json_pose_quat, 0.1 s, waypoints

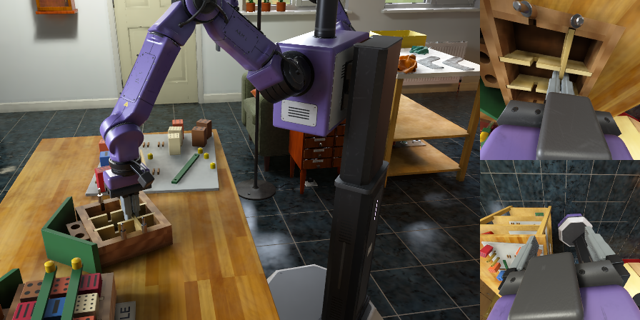R 529 -245 278, 0 0 -100, -62 -79 0, 94. L 260 626 44, 0 0 -100, -46 -89 0, 6. Base. Camera -406 1239 596, 47 -78 -42, -86 -52 0
{"right": {"position": [0.529, -0.245, 0.278], "rotation": [0.001, -0.945, 0.327, 0.001], "gripper": 0.094}, "left": {"position": [0.260, 0.626, 0.044], "rotation": [0.002, -0.972, 0.235, 0.001], "gripper": 0.006}, "base": [0.000, 0.000, 0.000]}

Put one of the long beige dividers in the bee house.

{"left": {"position": [0.259, 0.626, 0.045], "rotation": [0.000, -0.972, 0.233, -0.001], "gripper": 0.016}}
